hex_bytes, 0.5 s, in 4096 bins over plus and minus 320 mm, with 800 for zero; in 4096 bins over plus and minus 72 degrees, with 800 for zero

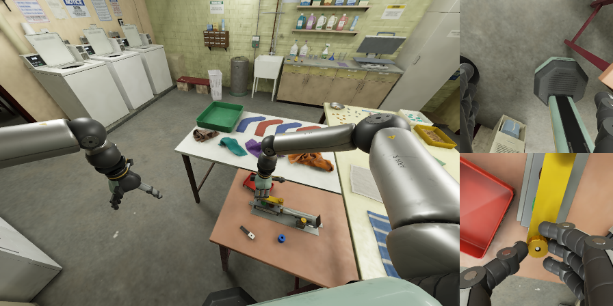R 150 675 425, 0 100 0, -4 0 -100, 19, tips 0 -17 144, 23 11 145, 0 19 147, -23 14 145. L -351 530 308, 0 100 0, 99 0 16, 126, tips 0 76 145, 23 -74 147, 0 -74 147, -23 -74 147. Base. Camera 1661, 0 69 73, 100 0 0

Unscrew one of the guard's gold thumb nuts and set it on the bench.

7FE7FE7FC7F47FE1D8F7A80080B7FB8007FF7FF8007F57FC8007FF803800800800800800800000800800800800800800800800800800800800800800800
